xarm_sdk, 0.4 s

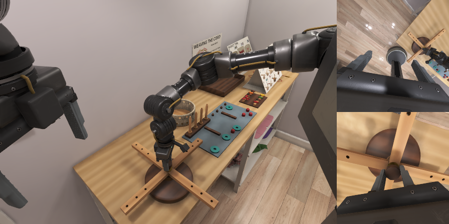R 542 -122 922, -2 0 -100, -1 100 0, 38. L 587 236 1352, 0 0 -100, 0 -100 0, 110. Camera 367 357 1552, 25 -78 -58, -96 -28 -5
right.set_servo_cartesian([541.9, -122.3, 921.6, 179.8, -1.4, -179.5])
right.set_gripper_position(296)
left.set_servo_cartesian([587.3, 236.0, 1351.7, 180.0, 0.0, 0.0])
left.set_gripper_position(850)

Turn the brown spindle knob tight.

right.set_servo_cartesian([542.1, -122.4, 921.5, 180.1, -1.4, -179.5])
right.set_gripper_position(412)
left.set_servo_cartesian([587.5, 236.1, 1351.6, 180.0, 0.0, 0.0])
